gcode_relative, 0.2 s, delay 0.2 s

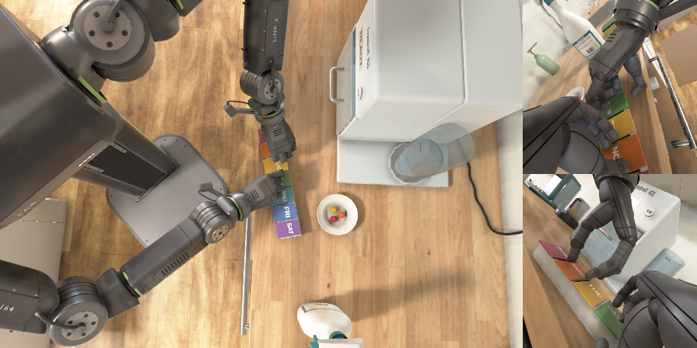R 329 289 24, 8 46 -88, 15 87 47, 26, tips 13 13 91, 13 66 91, 5 37 62, -8 33 55, -18 33 50. L 271 342 47, -1 -1 -100, -95 30 1, 21, tips 13 -22 104, 18 -57 106, 3 -56 105, -10 -57 102, -23 -59 92. Camera 395 183 906, -11 11 -99, 67 74 1

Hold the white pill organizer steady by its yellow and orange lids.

T1 G91 G1 X0.0 Y0.0 Z0.0 A0.0 B0.0 C0.0 S26.0
